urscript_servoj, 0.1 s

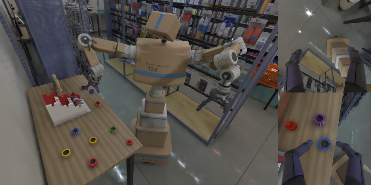R joints -35 117 -6 134 -77 -13 3, 94 -574 56, -36 -45 -82, -78 63 0, 64, tips 0 -41 146, 0 40 146. L joints 130 21 -125 76 -81 39 -133, 453 280 235, 0 0 -100, 0 -100 0, 126, tips 0 75 146, 0 -74 147. Torso joints 497. Base. Camera 1060 -108 772, -80 -4 -60, -8 100 5
servoj([-0.6181, 2.0378, -0.1097, 2.3348, -1.3501, -0.2203, 0.0481]) # right
rq_move(125) # right
set_thumb([0.000, -0.041, 0.146]) # right
set_index([0.000, 0.040, 0.146]) # right
servoj([2.2686, 0.3727, -2.1876, 1.3344, -1.4132, 0.6780, -2.3240]) # left
rq_move(0) # left
set_thumb([0.000, 0.075, 0.146]) # left
set_index([0.000, -0.074, 0.147]) # left
set_torso([0.497])
set_base([0.000, 0.000, 0.0000])

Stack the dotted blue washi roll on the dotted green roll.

servoj([-0.6058, 2.0340, -0.1183, 2.3342, -1.3490, -0.2197, 0.0400]) # right
rq_move(124) # right
set_index([0.000, 0.041, 0.146]) # right
servoj([2.2677, 0.3722, -2.1881, 1.3330, -1.4130, 0.6786, -2.3248]) # left
set_base([0.000, 0.000, -0.0001])
